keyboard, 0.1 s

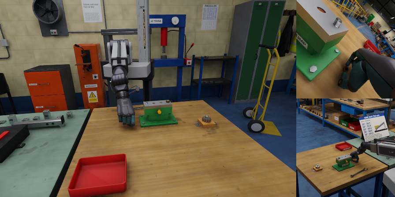R -95 398 675, 0 100 0, 33 0 -95, 5, tips 17 28 103, 18 65 105, 7 32 73, -8 29 67, -17 31 59. Base. Camera 394, -1 36 93, 100 2 0

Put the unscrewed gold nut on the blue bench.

> s1 thumb 0 1 0
